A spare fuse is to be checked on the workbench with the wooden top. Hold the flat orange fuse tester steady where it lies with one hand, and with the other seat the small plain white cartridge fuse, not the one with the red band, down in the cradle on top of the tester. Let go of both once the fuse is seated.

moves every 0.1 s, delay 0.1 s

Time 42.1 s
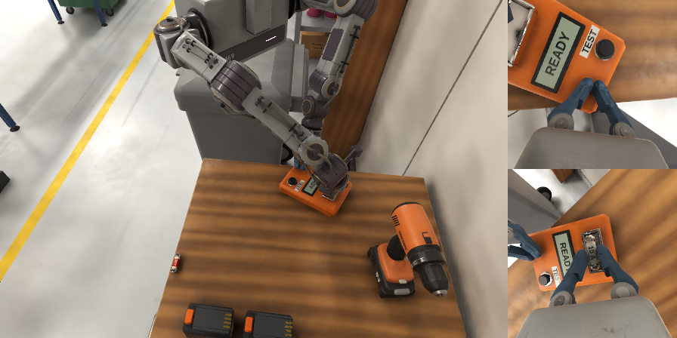C550 R555680385529585544584500445012e491604392 L534688405481586454408500538000e564589458

R499510500
R500509500
R500508500
hold
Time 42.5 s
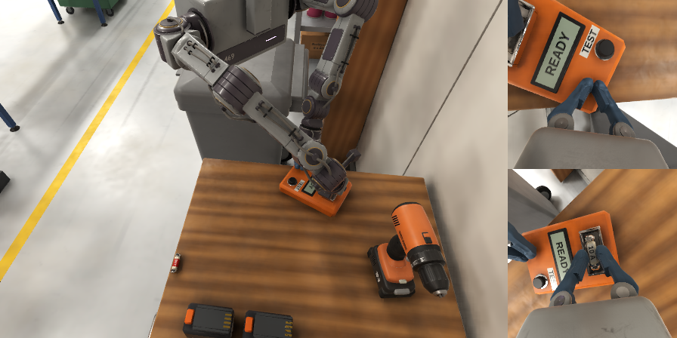C550 R555684385529585544584500445012e491607392 L534688405481586454408500538000e564589458

R499503500
hold
hold
hold
R500501501500500500517
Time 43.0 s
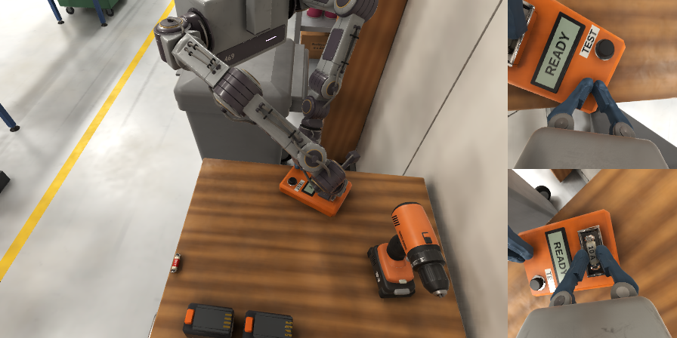C550 R555685384529585544584500445012e491607392 L534688405481586454408500538000e564589458

hold
hold
hold
R499501501
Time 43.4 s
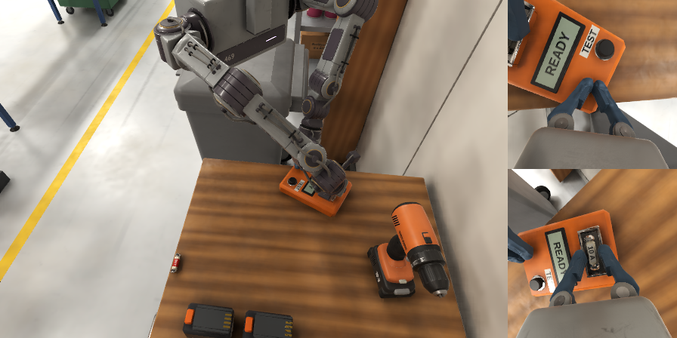C550 R555685384529585544584500445027e491607392 L534688405481586454408500538000e564589458

hold
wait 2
R499491499500500500540 L498496503500500500540
R499480498500500500540 L497486507500500500540
R499470494500500500540 L496475511500500500540
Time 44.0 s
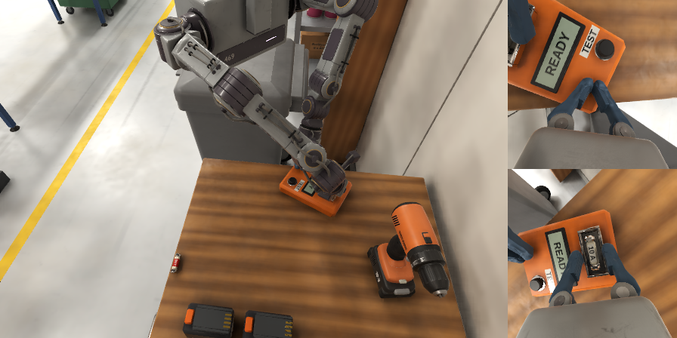C550 R555684384529585544584500445032e491605391 L534687405481587454408500538000e564588459

R498465490500500500537 L497467514500500500540
R497460484 L499460518500500500540
R495455478 L501455523501500500540
R494454472 L505452527501500500540
